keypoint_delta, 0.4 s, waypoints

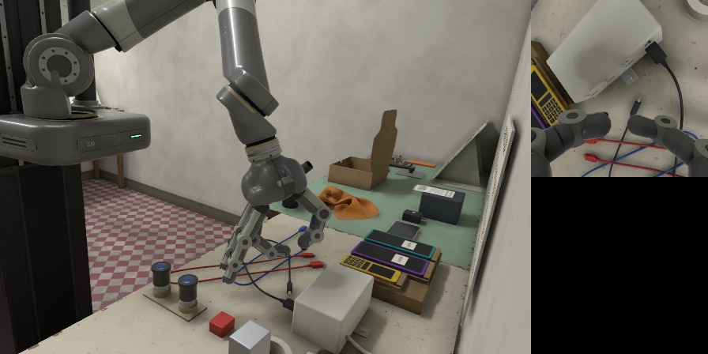R 74 297 568, 36 93 -10, -91 33 -23, 16, tips 0 -21 158, 30 124 157, 0 18 160, -30 125 157. Camera 1146, 2 28 96, 100 -7 0

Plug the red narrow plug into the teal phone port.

R510499524496502507504500534t500499501i500500500m500500500r500500501
